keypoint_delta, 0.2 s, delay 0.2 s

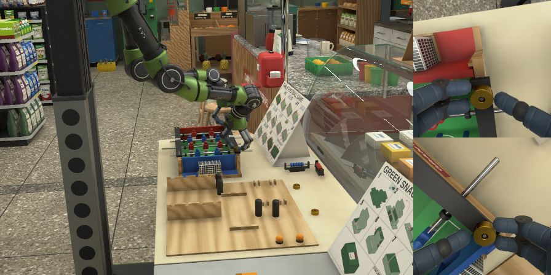R 95 670 1911, 1 100 0, 81 -1 -58, 25, tips 0 -22 130, 12 20 131, -12 20 131. L 68 671 2268, -1 100 -1, 99 1 -15, 25, tips 0 22 129, 12 -20 131, -12 -20 130. Base. Camera 1559, -1 31 95, 100 4 0

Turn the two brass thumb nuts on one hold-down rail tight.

R501500500501499482493500516t500507500i500495500m500495500 L499499499493499516514501489t500496500i500507500m500506500 B500500500
